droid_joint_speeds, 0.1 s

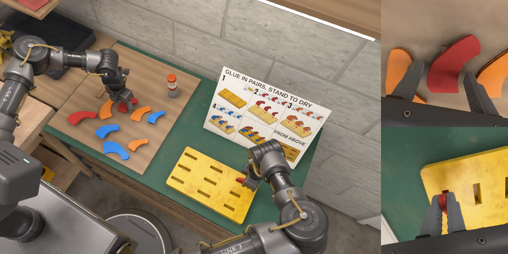R joints 106 45 -126 98 -64 8 48, 520 -383 84, -1 0 -100, -100 -5 1, 9. L joints 92 28 -114 85 -67 4 -34, 568 254 36, 0 0 -100, -3 -100 0, 59. Torso joints 774. Base. Camera 160 -327 1116, 38 22 -90, 51 -86 1

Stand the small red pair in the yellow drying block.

[-0.24, 0.07, 0.32, -0.09, -0.18, -0.12, -0.12, 0.93, 0.03, -0.02, -0.05, 0.00, 0.03, 0.03, 0.02, 0.46, -0.002, 0.000, 0.000, 0.00]
